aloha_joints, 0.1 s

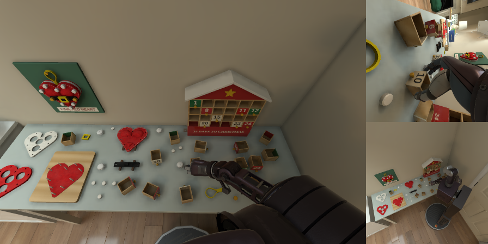R joints -21 36 -13 104 -132 27 105, 357 -217 821, 53 -21 -82, 36 93 0, 56, tips 13 5 105, 20 73 105, 5 73 105, -9 34 55, -18 33 50. Torso joints 807. Base. Head -26 52. Camera 118 -36 1521, 56 -27 -78, -44 -90 0
[-0.373, 0.636, -0.224, 1.818, -2.297, 0.468, 1.828, 0.69, 0.013, 0.005, 0.105, 0.020, 0.073, 0.105, 0.005, 0.073, 0.105, -0.009, 0.034, 0.055, -0.018, 0.033, 0.050, 0.807, 0.000, 0.000, 0.000, -0.451, 0.902]

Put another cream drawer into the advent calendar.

[-0.358, 0.643, -0.256, 1.788, -2.306, 0.434, 1.845, 0.63, 0.013, 0.009, 0.105, 0.020, 0.070, 0.105, 0.005, 0.071, 0.105, -0.009, 0.034, 0.055, -0.018, 0.033, 0.050, 0.806, 0.000, 0.000, 0.000, -0.449, 0.901]
